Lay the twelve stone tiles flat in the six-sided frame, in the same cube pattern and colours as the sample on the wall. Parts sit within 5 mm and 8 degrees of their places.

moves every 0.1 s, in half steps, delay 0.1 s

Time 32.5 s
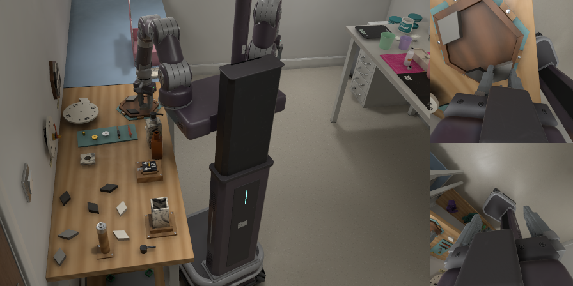C540 R569768714500600500597500477094e561649680 L430822694500600500595500468035e445705662

hold
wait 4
L500502498
L502506500
L502508500
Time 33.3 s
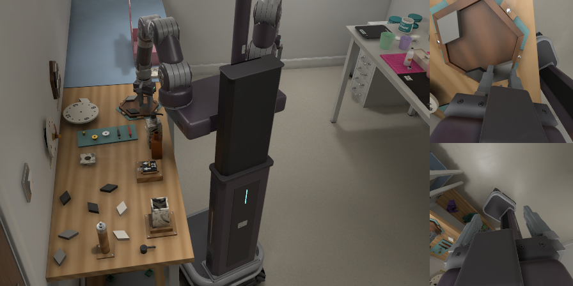C540 R569768714500600500597500477094e561649680 L430823694500600500595500468035e444705662

L500510498
L500510498
L500510498
L501510498
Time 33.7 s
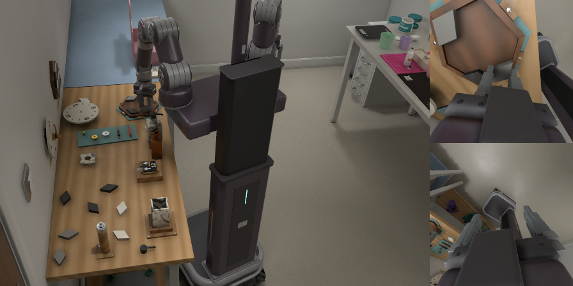C540 R569768714500600500597500477094e561649680 L430826694500600500595500468035e444708663

L501510496
L501508496
L501506496
L501504498
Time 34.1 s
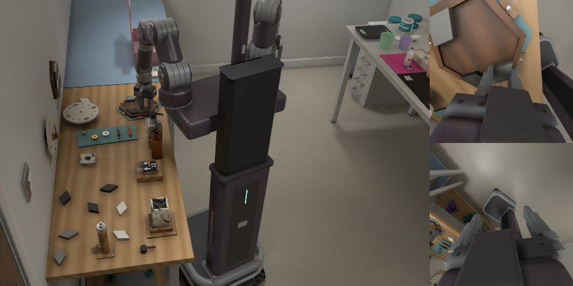C540 R569768714500600500597500477094e561649680 L431828694500600500595500468035e444709663

L501502498500500500510
L500498498500500500508
L500498498
hold
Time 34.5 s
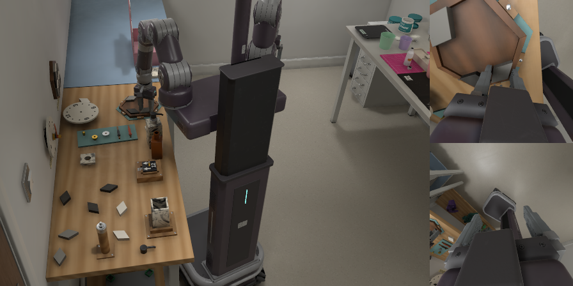C540 R569768714500600500597500477094e561649680 L431828694500600500595500468043e444710663

hold
hold
L500490498
L501482498
L501474496
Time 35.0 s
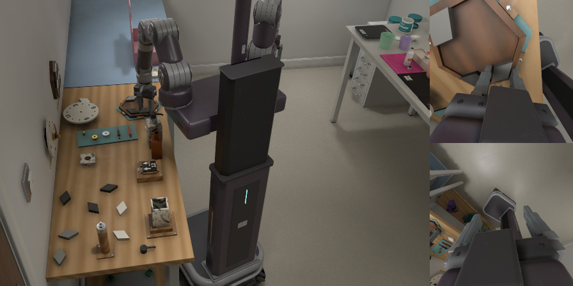C540 R569768714500600500597500477094e561649680 L431827694500600500595500468043e444708663

L501472489500504500513
L505476470500510500500
L511486446500518500500
L516494417500528500500e501474465
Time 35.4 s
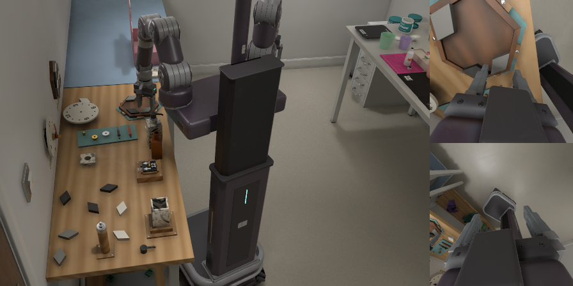C540 R569768714500600500597500477094e561649680 L432822689500600500593500463056e445703661

L518496400500534500500e503476454
Re500500500 L520498400500534500500e500480459
L519502413500530498500
L511504439498520499500
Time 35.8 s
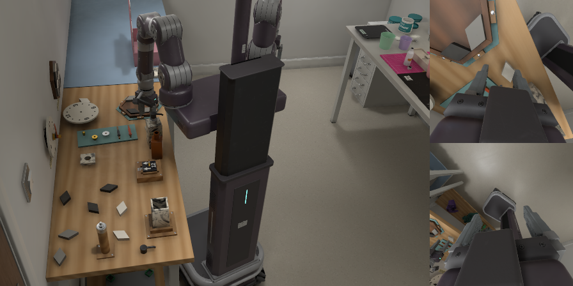C540 R569768714500600500597500477094e561649680 L436822668500600501580501440056e445697651

L506504466498510500500
L502504485500504500500
L501502496500502500500
hold
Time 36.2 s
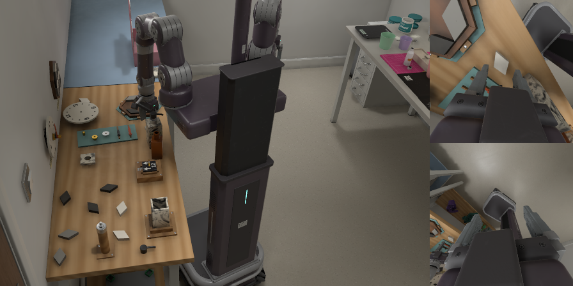C540 R569768714500600500597500477094e561649680 L436823663500600500577500436056e444697650

hold
L501500498
hold
hold
hold
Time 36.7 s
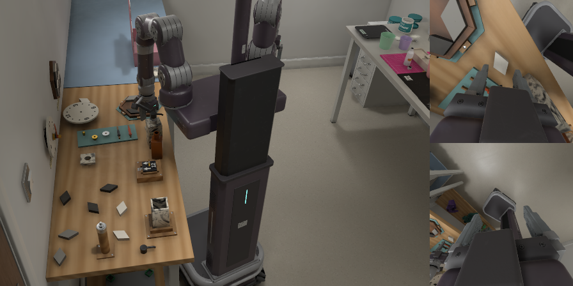C540 R569768714500600500597500477094e561649680 L436823663500600500577500436056e444698650

hold
L500498498
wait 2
L500508500
L500520502500498500500
L500528502
L500530502
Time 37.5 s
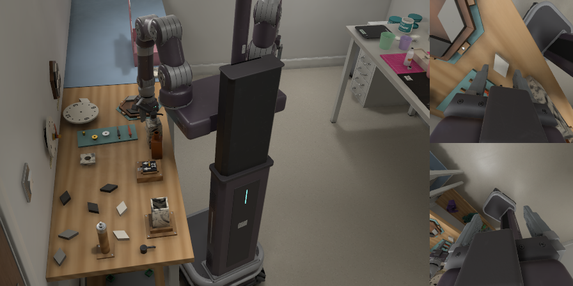C540 R569768714500600500597500477094e561649680 L437827664500600500577500436056e443701651

L500524500
L502516500
L501510498
L500504498
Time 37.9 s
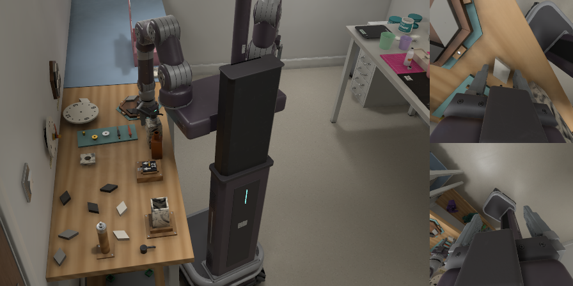C540 R569768714500600500597500477094e561649680 L437831664500600500577500436056e443705653

L500500498
hold
L501498498500500500471
hold
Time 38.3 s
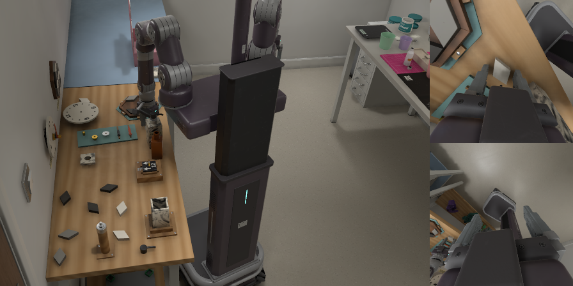C540 R569768714500600500597500477094e561649680 L437831664500600500577500436046e443705653

hold
hold
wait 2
L500486498
L500472500
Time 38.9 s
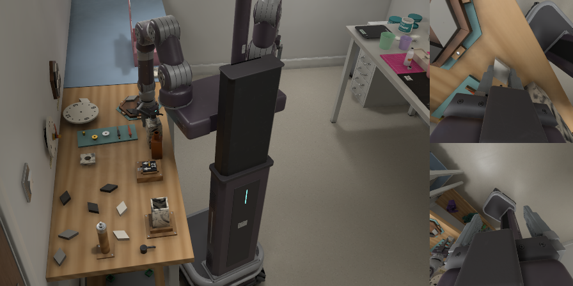C540 R569768714500600500597500477094e561649680 L437831664500600500577500436035e443705653

L501458510500496500500
L500450525500494500500
L498450556500486500500
L496460590500480500500
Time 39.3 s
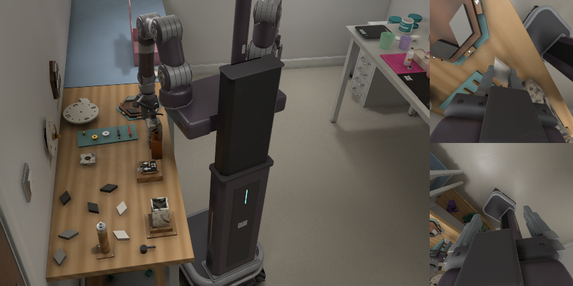C540 R569768714500600500597500477094e561649680 L437821671500600500581501441035e446697653

L494476619500474498500
L493492634500468498500
L494502628502470500500
L495506609502476501500
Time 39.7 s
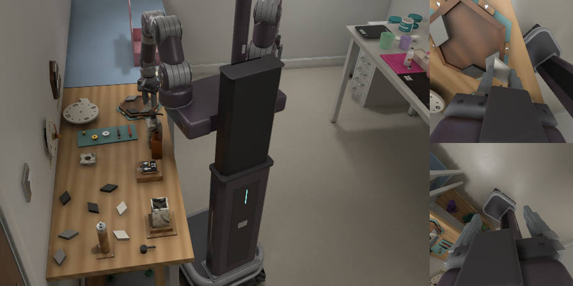C540 R569768714500600500597500477094e561649680 L435818697500600499591499459035e448702663

L498512573502482501500
L500518539502490500500
L498518517
L497512505502498500500
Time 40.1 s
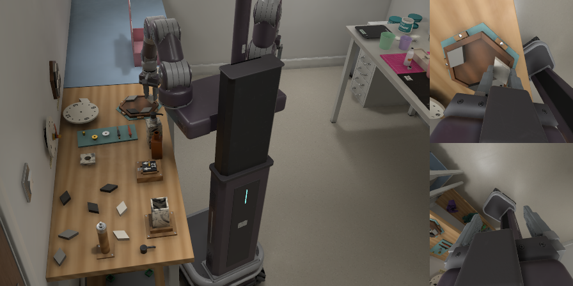C540 R569768714500600500597500477094e561649680 L435821709500600499594499467035e449709668

L500506498
hold
hold
hold
hold
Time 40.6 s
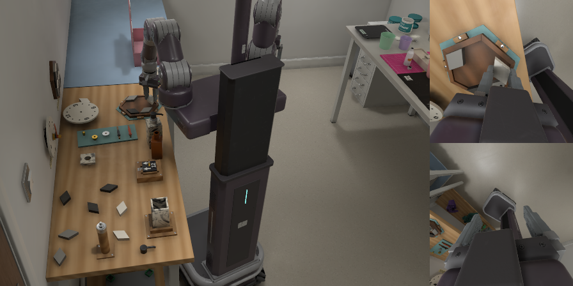C540 R569768714500600500597500477094e561649680 L435822709500600500595500468035e449710669

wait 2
L499502496
L499506496502502501500
L499508496
L501508498
L500510498
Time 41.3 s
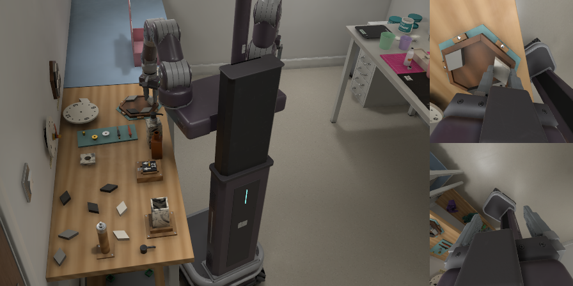C540 R569768714500600500597500477094e561649680 L435824709500600501594500467035e449711669

L500510498
L500510498
L501510498
L503508495
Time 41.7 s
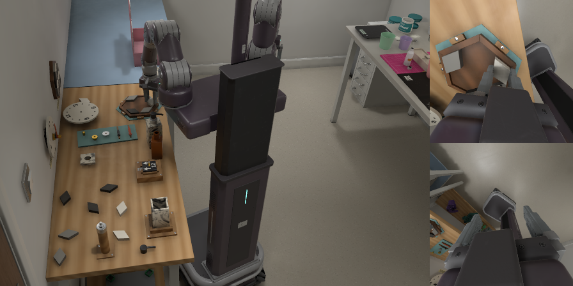C540 R569768714500600500597500477094e561649680 L435827709500600501594500467035e449714669

L505506495
L503504495
L501502498500500500510
L500500498500500500508
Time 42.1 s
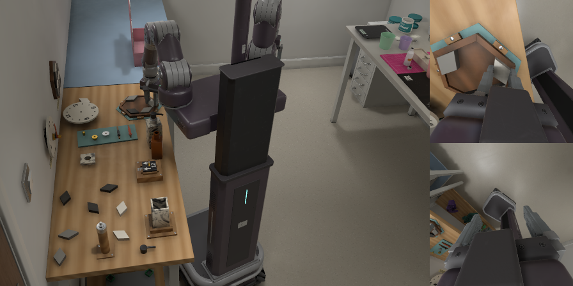C540 R569768714500600500597500477094e561649680 L436828708500600501594500467035e449714669

hold
L500498498
hold
hold
L500488498
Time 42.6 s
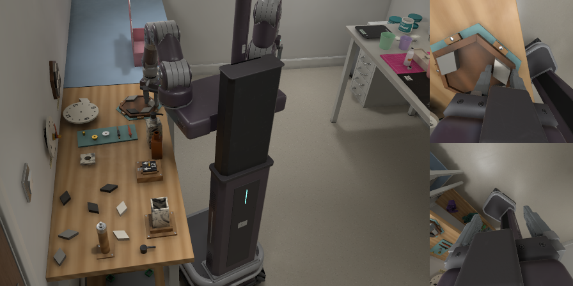C540 R569768714500600500597500477094e561649680 L436828708500600501594500467043e449714669

L500476498500500500513
L498462492
L494454483500498500500
L480454464500494500500
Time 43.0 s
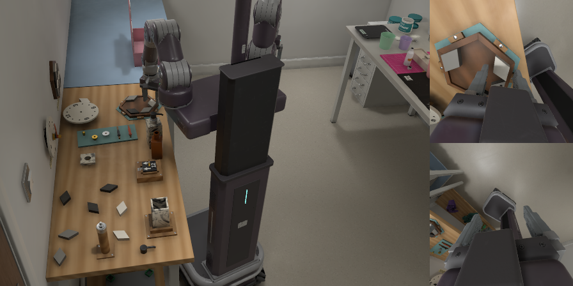C540 R569768714500600500597500477094e561649680 L435823707500600501594501467056e449708667

L470464440500492498500
L459478413500488498500
L449492391500484500500e463470445
L448498379498482500500e463476435
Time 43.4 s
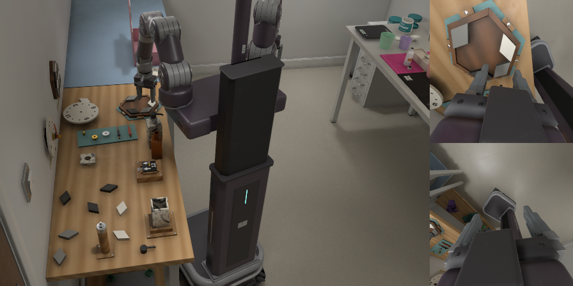C540 R569768714500600500597500477094e561649680 L428816693500600501597500474056e443699658

L451500374498482500500e461478436
Re500500498 L457500373498482500500
L461500372498482500500
L467500372498482500500
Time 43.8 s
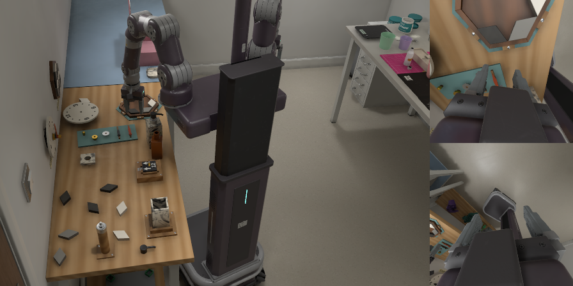C540 R569768714500600500597500477094e561649680 L418816667500600501599500488056e434694643

L469498372498480500500
L475500370498480500500
L481500371498482500500
L486500372498482500500
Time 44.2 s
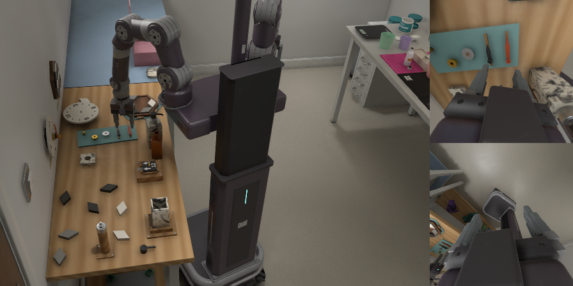C540 R569768714500600500597500477094e561649680 L412816640500600501600500502056e427692627

L489498371498482500500
L496500371498482500500
L502500370498482500500
L507502368498480500500
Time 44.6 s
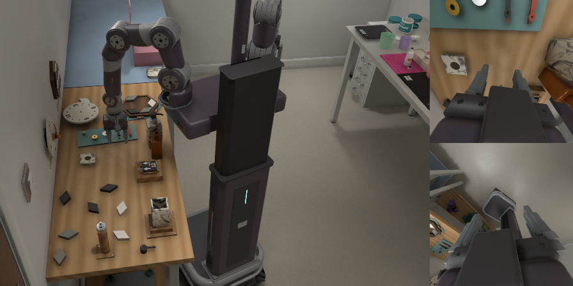C540 R569768714500600500597500477094e561649680 L410816616500600501599499513056e425691612

L510502369498480500500
L516504370496482501500
L522508368496482501500
L526510367498482500500
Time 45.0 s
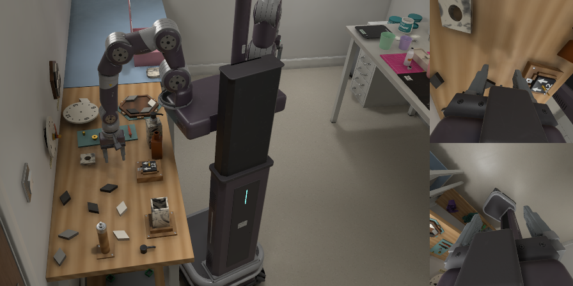C540 R569768714500600500597500477094e561649680 L412817585500600501596500528056e427692586

L528512367498482500500
L535514369498482499500
L537514373496482499500
L538512389496484499500
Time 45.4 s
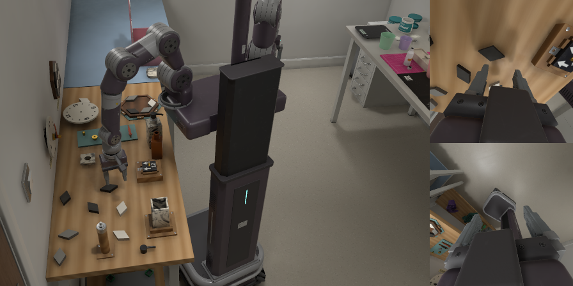C540 R569768714500600500597500477094e561649680 L418820557500600502591500541056e434696567

L534512409498486499500
L523510438
L514508465498496499500
L505506486
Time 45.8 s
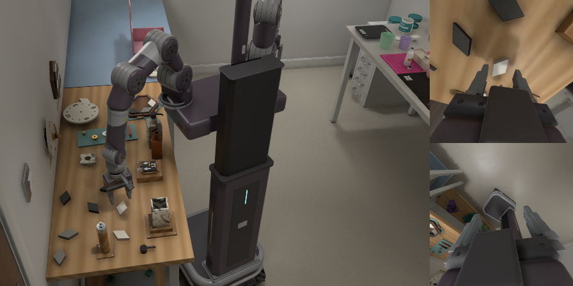C540 R569767714500600500597500477094e561649680 L424822541500600501588500548056e438699559

L501504496
hold
L500500500
hold
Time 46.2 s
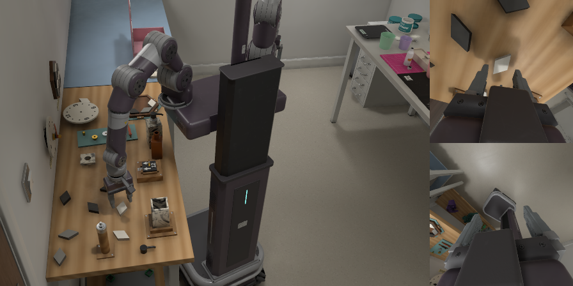C540 R569768714500600500597500477094e561649680 L424823539500600500587500549056e439700558

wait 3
L500500502
L501500504
hold
L500498502
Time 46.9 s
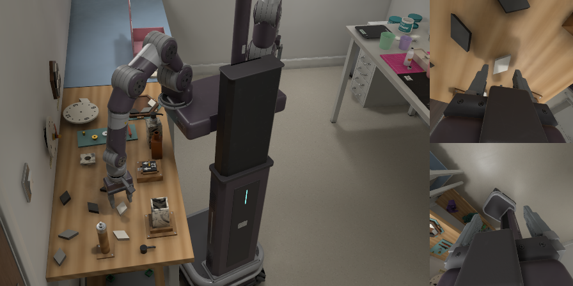C540 R569768714500600500597500477094e561649680 L424823539500600500587500549056e439700559

hold
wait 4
L500508502
Re500500502 L500520502e500520502
L498528500
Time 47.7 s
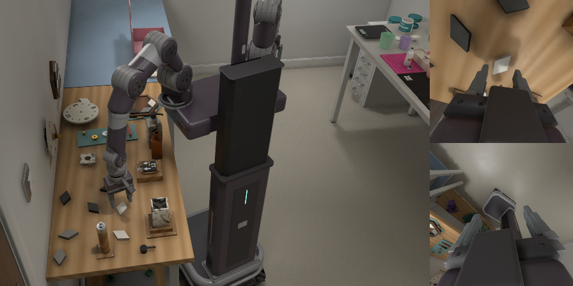C540 R569768714500600500597500477094e561649680 L424825540500600500587500549056e438703558

L498530500
L499526502
L500518502
L500510500
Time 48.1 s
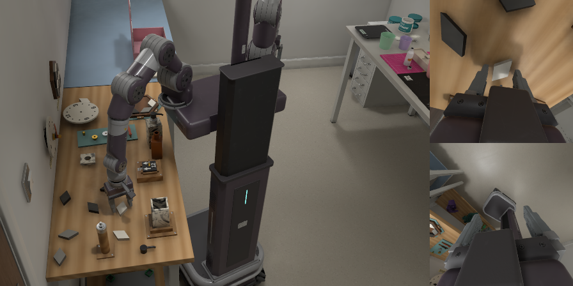C540 R569767714500600500597500477094e561649681 L424831540500600500587500549056e438708558

hold
hold
L500498502500500500471
hold
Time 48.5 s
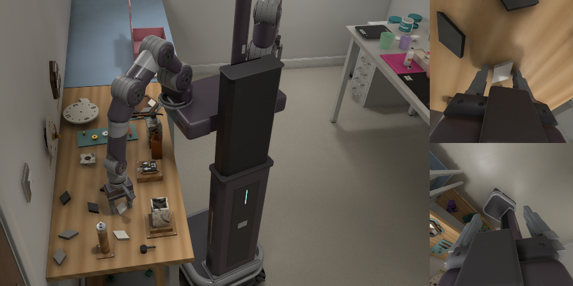C540 R569768714500600500597500477094e561649681 L424832539500600500587500549056e437708557

hold
hold
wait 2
L500488502
L501474504
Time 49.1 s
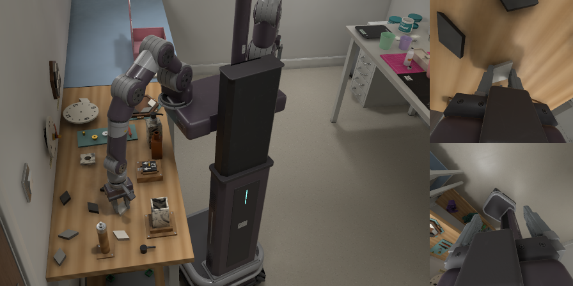C540 R569768714500600500597500477094e561649681 L424832539500600500587500549035e437708557

L499456511
L497444521
L495438547500498500500
L492442574
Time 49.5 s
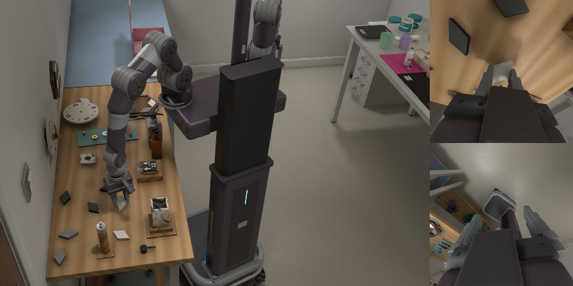C540 R569767714500600500597500477094e561649681 L423822543500600500587500549035e438697563

L487456602500496500500
L486470621502496500500
L486484630502496500500
L484494632502496500500
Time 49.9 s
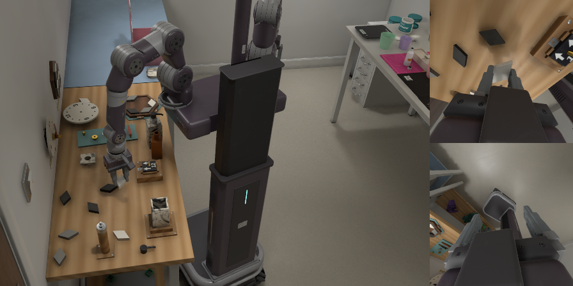C540 R569768714500600500597500477094e561649681 L421813565500600499586501552035e434688579

L485500634502496500500e480496590
L485500634502494500500e487500594
L487500633e485500595
L487500633502496501500e486498597
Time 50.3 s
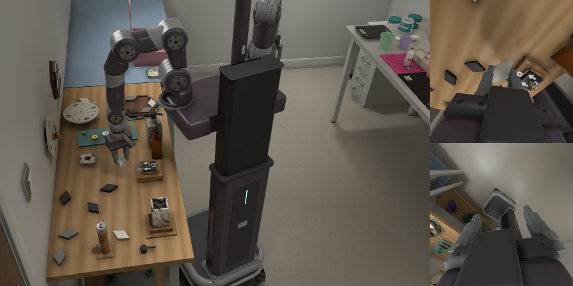C540 R569768714500600500597500477094e561649680 L417813593500600499584500555035e430687599

L484500632502494501500e492502597
Re500500502 L485500634502494500500e504506596
L485500634502496500500e511510592
Re500502500 L487500633502496500500e512512586
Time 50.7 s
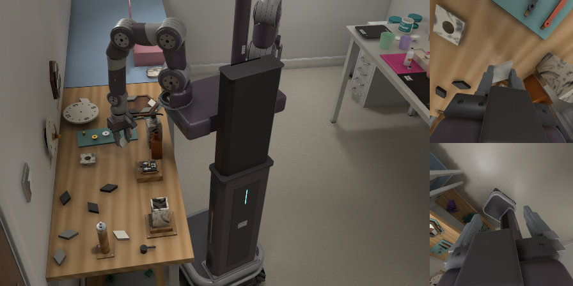C540 R569768714500600500597500477094e561649680 L414813622500600499582501558035e430688620

L485500634502494500500e505510583
L485500634
L484504632504496499500
L485508634504494499500
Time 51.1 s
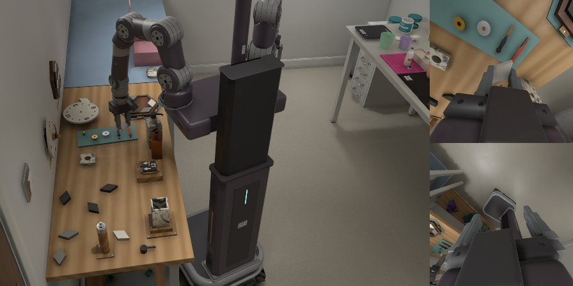C540 R569768714500600500597500477094e561649680 L411813650500600499580501560035e431692637

L485512634
L484514632502496501500
L484516630502494501500
L485520628
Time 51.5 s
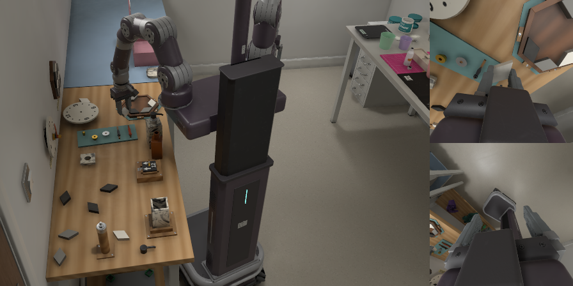C540 R569768714500600500597500477094e561649680 L408816678500600499577501563035e432701652

L489520610502496501500
L490518589
L492516558
L498514532502498500500
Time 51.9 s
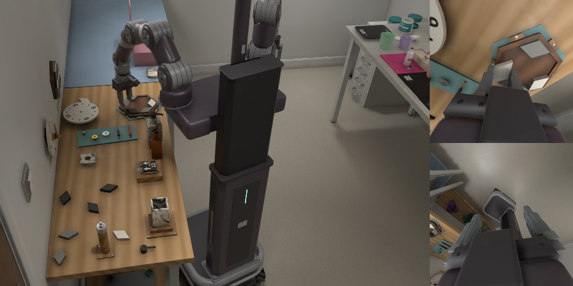C540 R569768714500600500597500477094e561649680 L406820698500600499576501565035e432711660

L499510513
L499506502
L500502500
L500500500
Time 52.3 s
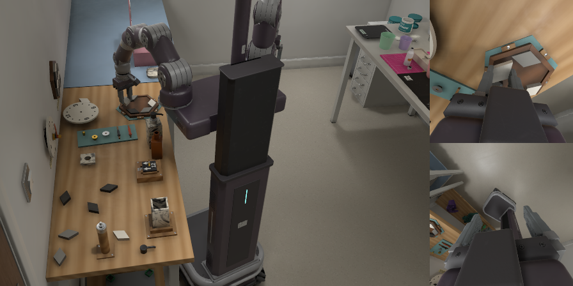C540 R569768714500600500597500477094e561649680 L405822703500600500575500566035e432715663

hold
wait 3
L501498496
L500498494
hold
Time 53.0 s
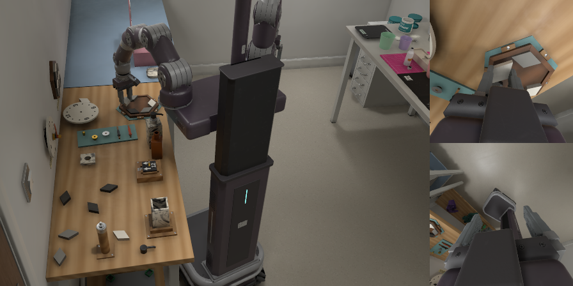C540 R569768714500600500597500477094e561649680 L405823703500600500575500566035e432715662

hold
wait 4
L500500498
L500504498
L500508498
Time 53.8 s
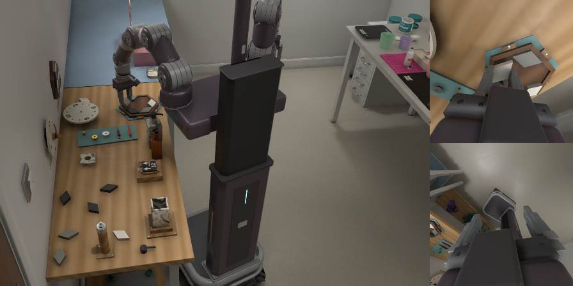C540 R569768714500600500597500477094e561649680 L405823703500600499575500566035e432716663

L500510498502500501500
L501510498
L501510498
L500510498
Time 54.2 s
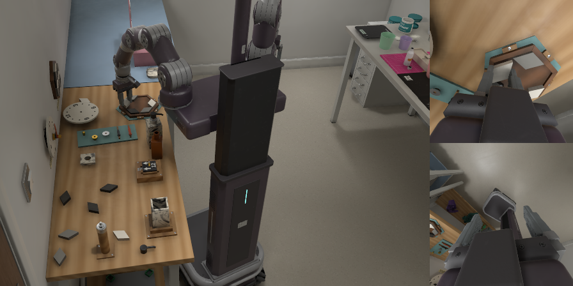C540 R569768714500600500597500477094e561649680 L405825702499600500575500566035e432718663

L500508498
L498508499
L498508499
hold
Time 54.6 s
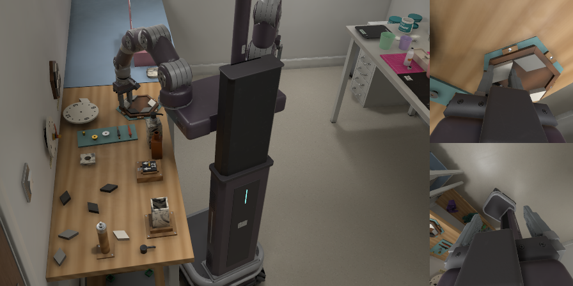C540 R569768714500600500597500477094e561649680 L405828702499600500575500566035e431720663

L500500498500500500510
L500498498500500500508
hold
hold
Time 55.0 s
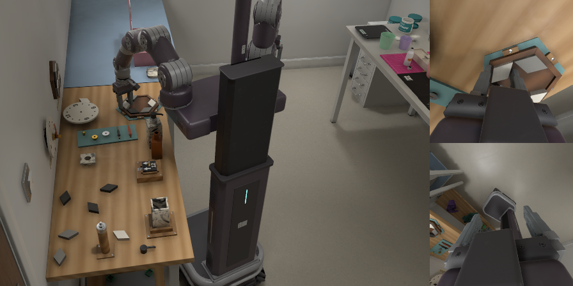C540 R569768714500600500597500477094e561649680 L405828703500600500575500566043e431720663

hold
hold
L501488498
L501474496
L500460492
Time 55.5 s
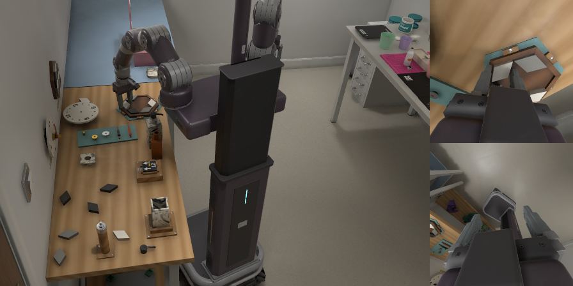C540 R569768714500600500597500477094e561649680 L405826702499600500575500566043e432718662

L501454481500500500464
L503458456
L504468427500502500500
L500482397500504498500
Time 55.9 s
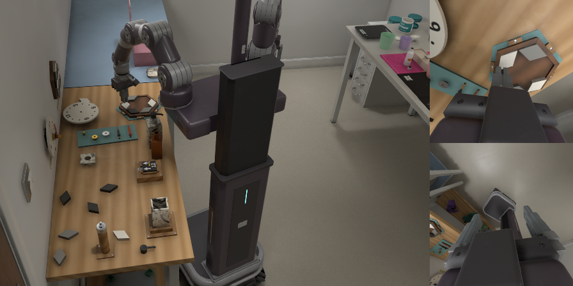C540 R569768714500600500597500477094e561649680 L405817693499600501576500566004e432706657

L499494374
L498498364498502500500e486466431
L497500360498504500500e489474426
L493500361
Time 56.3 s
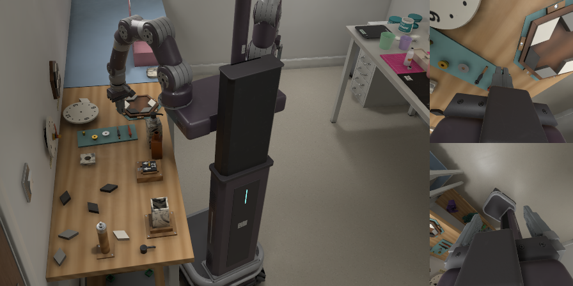C540 R569768714500600500597500477094e561649680 L404817670499600501577500564004e430699647

L489500360498504499500
L485500361498504499500
L483500362498504500500
L480500365498504500500
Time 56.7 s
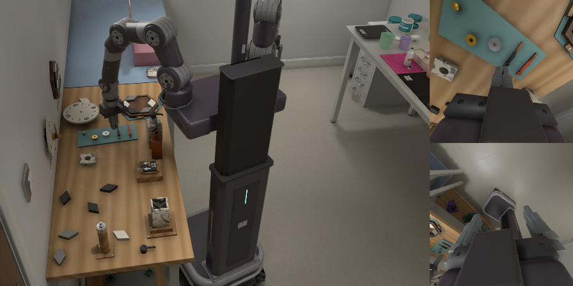C540 R569768714500600500597500477094e561649681 L401817637500600501579499561004e424694625

L475500364
L471500365498502500500
L470500365498504500500
L465500364498504500500
